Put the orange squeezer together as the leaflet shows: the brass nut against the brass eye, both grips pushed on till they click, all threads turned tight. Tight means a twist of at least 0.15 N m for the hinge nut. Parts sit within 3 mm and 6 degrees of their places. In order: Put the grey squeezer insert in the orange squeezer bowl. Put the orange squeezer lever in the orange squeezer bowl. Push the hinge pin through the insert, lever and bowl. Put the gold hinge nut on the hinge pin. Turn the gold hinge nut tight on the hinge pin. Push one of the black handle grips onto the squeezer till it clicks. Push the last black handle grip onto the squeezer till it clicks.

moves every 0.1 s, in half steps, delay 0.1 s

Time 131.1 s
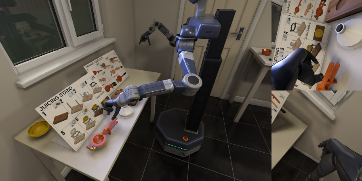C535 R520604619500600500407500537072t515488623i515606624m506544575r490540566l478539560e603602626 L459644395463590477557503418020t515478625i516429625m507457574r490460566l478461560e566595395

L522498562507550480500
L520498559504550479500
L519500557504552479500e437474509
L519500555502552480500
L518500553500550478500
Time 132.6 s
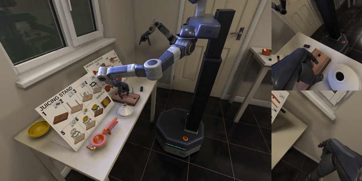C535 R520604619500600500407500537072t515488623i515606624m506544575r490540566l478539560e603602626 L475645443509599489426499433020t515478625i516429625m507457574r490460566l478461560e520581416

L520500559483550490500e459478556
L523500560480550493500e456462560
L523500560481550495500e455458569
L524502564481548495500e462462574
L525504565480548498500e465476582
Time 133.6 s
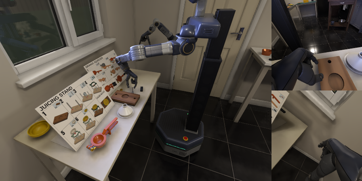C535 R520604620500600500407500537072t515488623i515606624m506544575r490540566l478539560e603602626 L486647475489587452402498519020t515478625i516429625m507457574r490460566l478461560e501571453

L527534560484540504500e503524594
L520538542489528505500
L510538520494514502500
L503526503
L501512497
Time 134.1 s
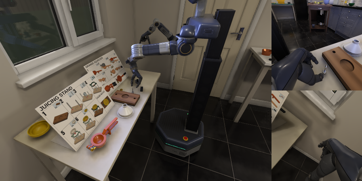C535 R520604620500600500407500537072t515488623i515606624m506544575r490540566l478539560e603602626 L492655491467579448415500553020t515478625i516429625m507457574r490460566l478461560e502578474

hold
hold
hold
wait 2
L500500496
hold
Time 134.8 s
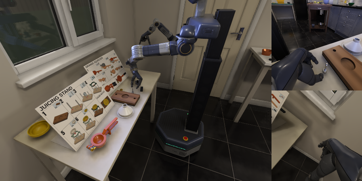C535 R520604620500600500407500537072t515488623i515606624m506544575r490540566l478539560e603602626 L492658491467579448415500553020t515478625i516429625m507457574r490460566l478461560e502579474

hold
hold
L497510493
L491520484
L489526479
L491528478
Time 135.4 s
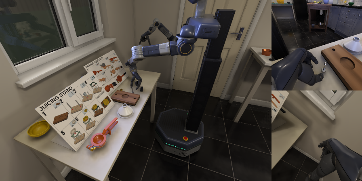C535 R520604620500600500407500537072t515488623i515606624m506544575r490540566l478539560e603602626 L491660490467578447415500553020t515478625i516429625m507457574r490460566l478461560e502580474

L492526480
L493520483
L496512491
hold
hold
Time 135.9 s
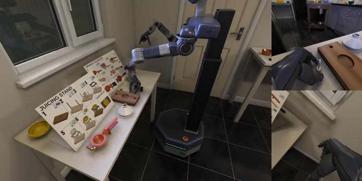C535 R520604620500600500407500537072t515488623i515606624m506544575r490540566l478539560e603602626 L488666485467578447415500553019t516477625i516429625m507457574r490460566l478461560e503583472

Lt498501500
Lt498496500i499503500
Lt498495500i499504500
Lt499494500
Lt499494500i500505500
Lt499494500i500505500
Lt499495500i500506500
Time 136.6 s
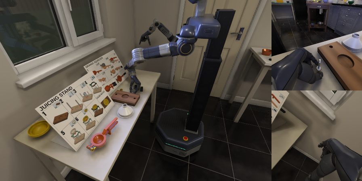C535 R520604620500600500407500537072t515488623i515606624m506544575r490540566l478539560e603602626 L488666485467578447415500553013t516472625i515432626m507457574r490460566l478461560e503584472

Lt499494500i501506500
Lt499494499i501507499
Lt499493499i501507499
Lt499492497i501508498
Lt500480492i503519493m500500498r500499498l501499498
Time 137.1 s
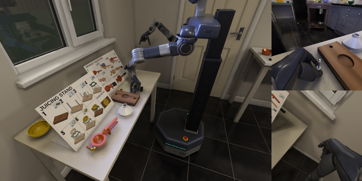C535 R520604620500600500407500537072t515488623i515606624m506544575r490540566l478539560e603602626 L488666486467578447415500553005t517467625i516437626m507457574r490460566l478461560e503584472

Lt502469486i505529486m500500497r500500497
Lt503468485i506532484m500500497r500500497l501500497
Lm500500497r500500497l501500497
Li506531485m500500497r500500497
Lm500500497r500500497l500500498
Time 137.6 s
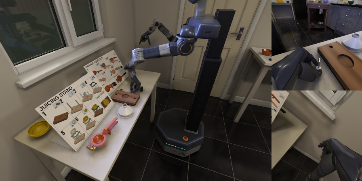C535 R520604620500600500407500537072t515488623i515606624m506544575r490540566l478539560e603602626 L488666485467578447415500553003t517465624i515439625m507456570r490460562l479461556e503584472

Lm500500497r500500497l500500498
Rt500501500i500499500 L502498499502500499500
L500484500m500500497r500499498l500499498
R500498496 L498468501504498500500t502472487i505528487m500500497r500499498l500499498e493474494
R496500484 L492448508512490502500t501479492i504520492m500500497l500499498
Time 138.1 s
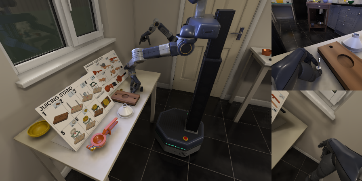C535 R520604620500600500407500537070t515489623i515604624m506544575r490540566l478539560e603602626 L488665486468579448415500553002t517465624i515439625m507456566r490460558l479460553e503583472

R489502468498502501500 L485436517520482500500t500486495i502515495m500499498r499499498
R478504442498504501500 L477436523529476501500l500499499
R468506422498504501500 L474442526536472502500r499499499
R460508408498504501500e439494484 L472446527539470501500t501485495r500498499e499468455
R457508403496506502500e433492480 L472446527542468502500t502482494i503519493e500472454
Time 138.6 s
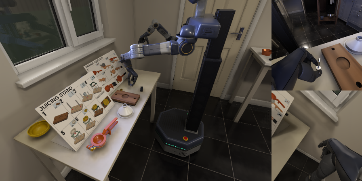C535 R515605608500600498408500539070t515489623i515604624m506544575r490540566l478539560e595602624 L483650491474589461407489536004t516465624i515438626m507455563r490458556l478459551e501572462

R459508402497506503500e430492473 L474448526542466502500t502483495i503517494e504482448
R459508402497506503500e428492467 L475452523542464502500t502482494i503518493e508490447
R459508402496506502500e427490461 L477454523542464502500t502479492i504522492
R459508402496504502500e429490454 L479454522542466502500t502475490i504524490
R457508403497504503500e432490451 L479454522542466502500t502478492i504521492
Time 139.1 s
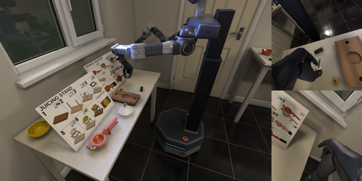C535 R504607584498600496410500544070t515489623i515604624m506544575r490540566l478539560e576600616 L477638499481597489402481501004t516465624i515438625m507455563r490457555l478459551e502567447

R458508405497506503500e434488445 L480456524544466501500t502476490i504524490
R460508404496506502500e438488439 L480456524545466503500t502479492i504522492
R460508404496504502500e443488435 L480458524543466504500t502481493i502520492
R460508404497504503500e445486432 L482458525542466502500t502479492i502522491
R460510404497506503500e451484429 L482456525544466501500t503476490i503525489
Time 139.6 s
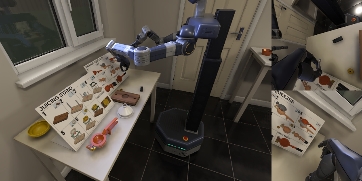C535 R490610554496600493413500549070t515489623i515604624m506544575r490540566l478539560e558596600 L469624508476594525410488459003t516465624i517438626m507455563r490457555l478459551e508570432

R462508410497506503500e457484429 L480456526544466501500t503473489i505527488
R466506419496504502500e466484434 L481456527542466502500t504470487i506530486
R475504441496502502500 L481454532543466504500t503473488i503527487
R485502463497502503500 L480450534543466504500t504470487i505530486
R496500484 L478448535542466502500t503473488i505527488
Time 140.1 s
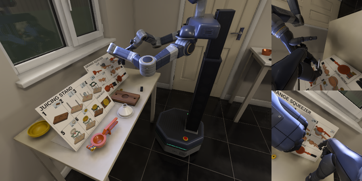C535 R480612531495599490415501552070t515489623i515604624m506544575r490540566l478539560e547592582 L463611516462577550429510431003t517465624i516439625m507455563r490457555l478459551e515581421

R501498497 L476446536540466503500t503470486i506529486
L482456529531474502500t503468485i506531485e513530499
L489468520522482502500t503469485
L496484510513490501500t502472487i505528487
L502494504t501480492i503521492
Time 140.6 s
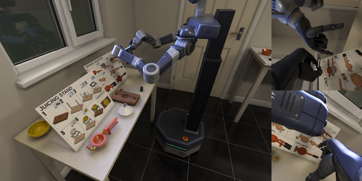C535 R479613529494599490415500553070t515489623i515604624m506544575r490540566l478539560e547591580 L456599525446559560449534421003t517465624i516439625m507455563r490457555l478459551e520591420

L503498501t500486496i502515495m500499499l500499499
Lt500486495l500499500
Lt501485495
Lm500500501
L504498505
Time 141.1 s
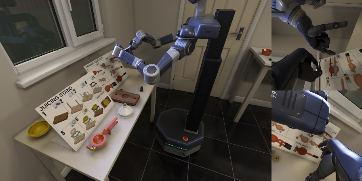C535 R479613529494599490415500553070t515489623i515604624m506544575r490540566l478539560e547591580 L456598525445557561450535421004t517466625i516439625m507454562r490457555l478458551e520592420

R505498502 L505500507
hold
hold
hold
hold
B500501500
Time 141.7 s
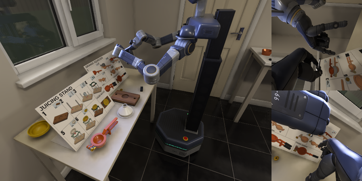C535 R479613529494599490415500553070t515489623i515604624m506544575r490540566l478539560e547592580 L456598526445557561450535421004t517466625i516439625m507454563r490457555l478458551e520592420

B499505500
B498510500
L503498497 B497516500
R503498497 B496523500
B496528500
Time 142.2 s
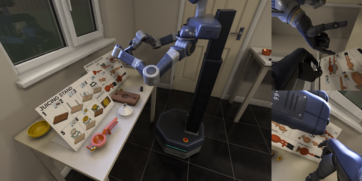C535 R478613524493599489415500553070t515489623i515604624m506544575r490540566l478539560e546592576 L455598521445558561450535421004t517466625i516439625m507454563r490457555l478458551e519592416

B495533500
B494538501
B493543501
B492547501
B491551500
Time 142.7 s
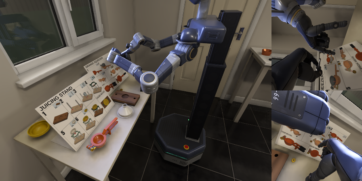C535 R473613503494599489415500553070t515489623i515604624m506544575r490540566l478539560e541592557 L450598500445558560450535421004t517466625i516439625m507454563r490457555l478458551e515592397

B491554500
B490557501
B490560501
B490563501
B489565501
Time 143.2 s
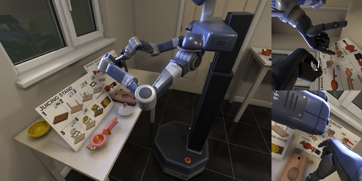C535 R467613471494599490415500552070t515489623i515604624m506544575r490540566l478539560e535592527 L443598468445557560450535421004t517466625i516439625m507454563r490457555l478458551e509592366

B489566501
B489566500
B489566500
B489566501
B489565501
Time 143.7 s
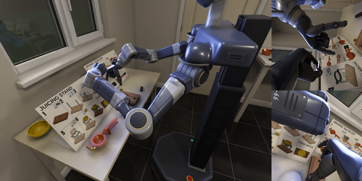C535 R459613434494599490415500552070t515489623i515604624m506544575r490540566l478539560e527592490 L435598431445557560450535421004t517466625i516439625m507454563r490457555l478458551e501592330

B489563501
B489562501
B490560501
B491556500
B491553500
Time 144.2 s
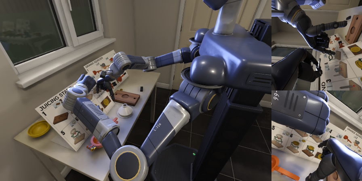C535 R452613399494599490415500552070t515489623i515604624m506544575r490540566l478539560e519592455 L428598396444557560450535421004t517466625i516439625m507454563r490457555l478458551e494592294

B492550501
B493545501
B493541500
B494536500
B495531500
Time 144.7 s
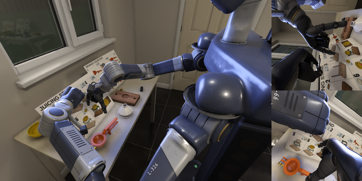C535 R446613376494599490414500552070t515489623i515604624m506544575r490540566l478539560e513592429 L423598372444557560450535421004t517466625i516439625m507454563r490457555l478458551e488592268

B495526501
B496520500
B498514500
B499509500
hold
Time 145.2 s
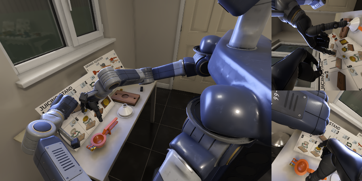C535 R444613362494599490414500552070t515489623i515604624m506544575r490540566l478539560e511592416 L420598359444557560451535421004t517466625i516439625m507454563r490457555l478458551e486592255

hold
hold
hold
hold
hold
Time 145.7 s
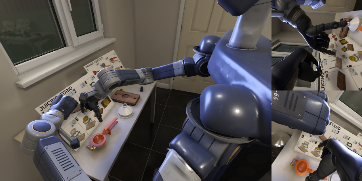C535 R444613362494599489414500552070t515489623i515604624m506544575r490540566l478539560e510592415 L420598359444557560450535421004t517466625i516439625m507454563r490457555l478458551e486592254

hold
hold
hold
hold
R503506501e499506498 L503504501e499506503
R503518501e499518498 L503516501e499518503
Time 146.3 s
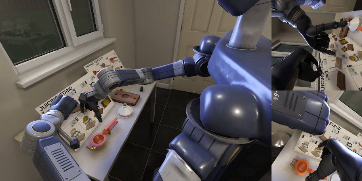C535 R444613362494599490414500552070t515489623i515604624m506544575r490540566l478539560e510592415 L420598358444557560451535421004t517466625i516439625m507454563r490457555l478458551e486592254

R503530501e499532498 L503530501e499532503
R503540501e500540500 L503542501e499542503
R503550501e502546499 L503550501e502550504
R503546501e502544499 L503544501e502546504
R503536501e500536500 L503534501e499538503
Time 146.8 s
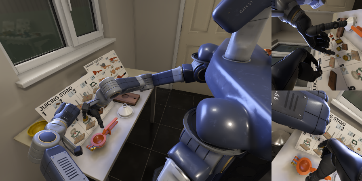C535 R444624362494599490414500552070t515489623i515604624m506544575r490540566l478539560e511601415 L420610358444557560451535421004t517466625i516439625m507454563r490457555l478458551e486601254

R503532501e500534500 L504532500e498536501
R503532501e499536498 L504532500e498536501
R503534501e499538498 L503534501e496536502
R503538501e500540500 L503538501e497540503
R503538501e500538500 L503538501e497540503
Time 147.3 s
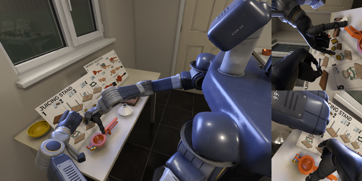C535 R444634362494599490414500552070t515489623i515604624m506544575r490540566l478539560e511611414 L420620358444557560451535420004t517466625i516439625m507454563r490457555l478458551e486612254

R503536501e500538500 L503536501e499538503
R503534501e500536500 L503534501e499538503
R503536501e500536500 L503536501e499538503
R503530501e497534499 L503530501e496532502
R503518501e497526499 L503518501e496522500
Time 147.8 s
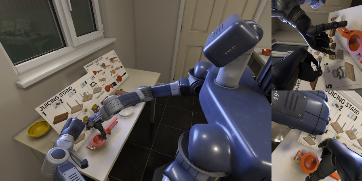C535 R444645362494599490414500552070t515489623i515604624m506544575r490540566l478539560e511622415 L420630358444557560451535421004t517466625i516439625m507454563r490457555l478458551e486623254

hold
hold
hold
hold
hold
hold
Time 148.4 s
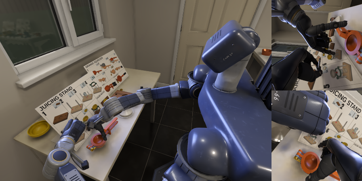C535 R444646362494599490414500552070t515489623i515604624m506544575r490540566l478539560e510625414 L420632358444557560451535421004t517466625i516439625m507454563r490457555l478458551e486625254

L503498501
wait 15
R500506504 L502510504
R499514509500502500500 L500526504
R499518509 L500544506498500501500
R500516504 L500552506499502503500
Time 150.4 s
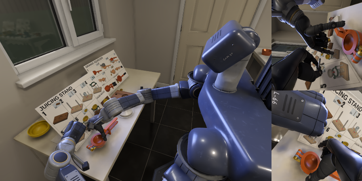C535 R443648363494599490415500552070t515489623i515604624m506544575r490540566l478539560e511626415 L420636359444558560451535420004t517466625i516439625m507454563r490457555l478458551e486627255

R501508502 L500546504e505524511
R503502501 L501532502
L503514501
hold
hold
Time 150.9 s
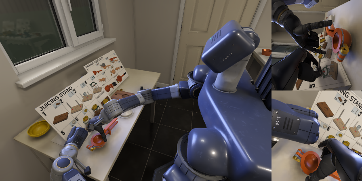C535 R443650363494599490415500552070t515489623i515604624m506544575r490540566l478539560e511627415 L420645360444557560449534421004t517466625i516439625m507454563r490457555l478458551e488633257

hold
hold
L502498499
R502498499 L501498497
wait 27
R501512502
R501526502
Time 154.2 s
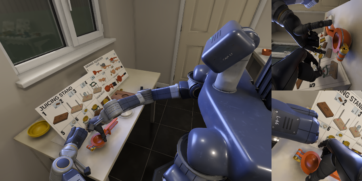C535 R443650363494599490415500552070t515489623i515604624m506544575r490540566l478539560e511627415 L419645359444557560450534421004t517466625i516439625m507454563r490457555l478458551e488633257

R503532501
R503532501
R503532501
R503526501
R503514501
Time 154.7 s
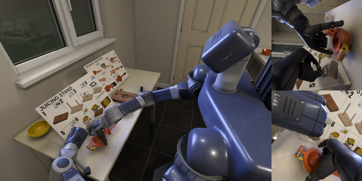C535 R443659363494599490415500552070t515489623i515604624m506544575r490540566l478539560e513632415 L419645359444557560450534421004t517466625i516439625m507454563r490457555l478458551e488633257

hold
hold
hold
Rt500512501i500488501
Rt500517501i500483501
Rt500506501i500494501l501500499
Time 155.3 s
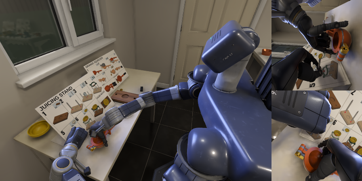C535 R443661363494599490415500552065t515492624i515601625m506544575r490540566l478539560e514633415 L419645359444557560450534421004t517466625i516439625m507454563r490457555l478458551e488633257

Rt500508502i500493502m500500498r500500498l501500498
Rt500516502i500484502m500500497r500500497l501500497
Rt501522501i501478501m500500497r500500497
Rt500521500m500500497r500500497l501500497
Rt500521500i501479500m500500497r500500497
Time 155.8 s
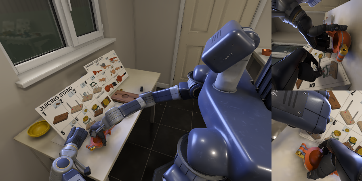C535 R443660363494599490415500552052t516500625i515592626m506544571r490540563l479539557e514633415 L419645359444557560450534421004t517466625i516439625m507454563r490457555l478458551e488633257

Rm500500497r500500497l500500498
Rm500500497r500500497l500500498
hold
R504498500500498500500m500500497r500501497l500501498
R506498498500490500500
R507498495498482501500m500500497l500501498e502498516
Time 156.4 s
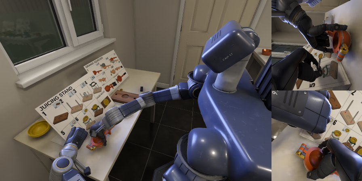C535 R443661363494599490414500551052t515500625i515591626m506544566r491541558l479540553e514633415 L419645359444557560450534421004t517466625i516439625m507454563r490457555l478458551e488633257

R508498494498480501500r499501499
R510498494500478500500
R510498494500476500500m500501499r499501499l500501499
R510498494500478500500
R510498494500478500500
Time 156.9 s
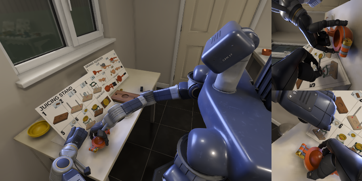C535 R445661361496599488406500534052t515500625i515591626m506544563r490542557l478541551e516634420 L419645359444557560449534421004t517466625i516439625m507454563r490457555l478458551e487633256

R510498494498476501500
R508498494498476501500
R508498494500478500500
R508498494500480500500 L503498501
R508498494500486500500
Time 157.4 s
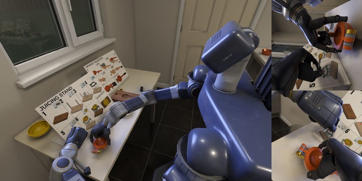C535 R447661359499599488401500511053t515500625i515591626m506545563r490542556l478542551e518635423 L419645359444557560449534421004t517466625i516439625m507454563r490457555l478458551e488633256

hold
R502498499498498501500
R503498501
hold
L504500498498498501500
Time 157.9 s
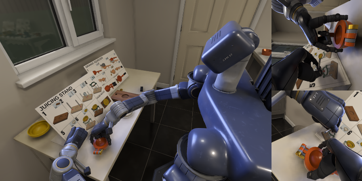C535 R448661358499599487400500506053t515500625i515591626m506545563r490542556l478542551e519635424 L419645359444557560450534421004t517466625i516439625m507454563r490457555l478458551e488633256

L510508492498492501500
L515516483499484498500t501486495i502516494
L520522476499478498500
L523524473499474498500
L523526473499472498500t501484495i503516494e538496462
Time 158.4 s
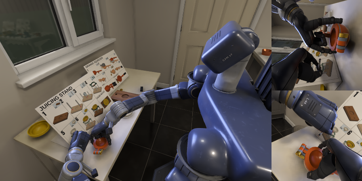C535 R448661358499599487400500506053t515500625i515591626m506545563r490542556l478542551e519636424 L422649354437558551461534414005t517467625i515439625m507454563r490457555l478458551e493635252

L523528473499472498500t501480493i503519492e532484463
L523528473499472498500t502476492i504522491e526472463
L520526476499474498500t502473489i505525489e509448464
L518520482498480501500t502471487i505528487e486418471
L514512486498488501500t503468485i506530485e477414481
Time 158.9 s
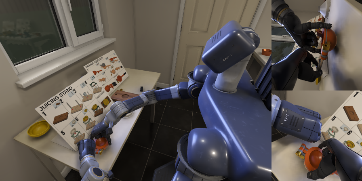C535 R448661358499599487400500506053t515500625i515591626m506545563r490542556l478542551e519635424 L427657346427560534485534407004t517466625i516440625m507454563r490457555l478458551e501628241

L508504492500494500500e484452494
Lt502470487i505530486
Lt501478492i504522491m499500499
Lt500486496i502515495
L504498500
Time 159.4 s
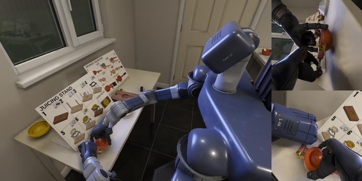C535 R448661358499599487400500506053t515500625i515591626m506545563r490542556l478542551e519636424 L428659345426560531489534407004t517466625i518439625m506454562r490457555l478458551e498617238

L509498501t502485495
L514498503m500500501
L518498501e490470502
L517498499e496478500
L515498500e496482500
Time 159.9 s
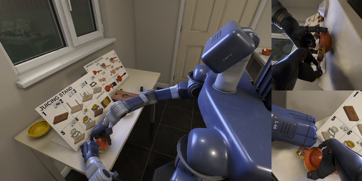C535 R448661358499599487400500506053t515500625i515591626m506545563r490542556l478542551e519635424 L431659345426560530489534407005t517466625i515439625m506455562r490457555l478458551e496611238

L513498501
L507498501499500498500
hold
hold
Rt502522500r500501499
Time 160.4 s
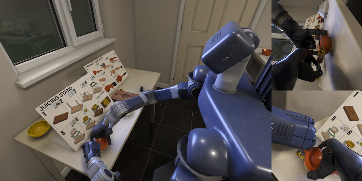C535 R448661358499599487400500506053t515500625i515591626m506545563r490542556l478542551e519636424 L432659344426560530489534406005t517466625i515439625m506455562r490457555l478458551e496607238

L504498500
L509498501
L511498500
L513498501
L513498501501500502500
L510496502502500504500
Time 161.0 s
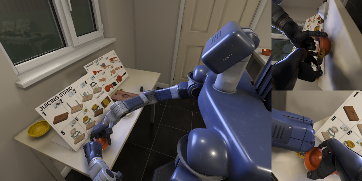C535 R448661358499599487400500506052t516500625i515591626m506545563r490543556l478542551e519636424 L435659344426560530489534406005t517466625i515439625m506455562r490457555l478458551e495605238

L507496501502498504500
L509498501500494500500
L509500501500494494500
L505500502499500492500
L506500504499508492500
